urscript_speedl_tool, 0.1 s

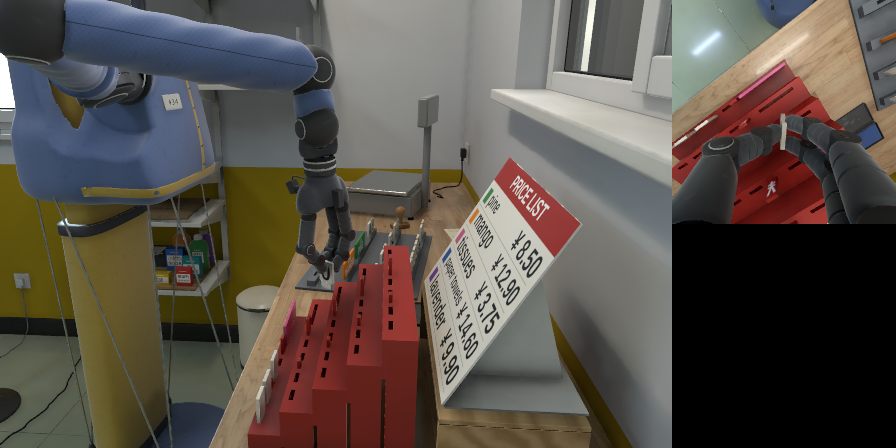R -21 396 1012, 5 100 6, 69 -8 72, 0, tips 0 -12 176, 15 10 177, -15 9 177. Base. Camera 586, 0 30 95, 100 1 0

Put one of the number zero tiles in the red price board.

speedl(in_tool([-0.097, -0.138, -0.006, 0.00, -0.04, 0.72]), a=5)
rq_move(255)
set_thumb([0.000, 0.000, 0.000])
set_index([0.000, 0.000, 0.000])
set_middle([0.000, 0.000, 0.000])
set_base([0.000, 0.000, 0.00])
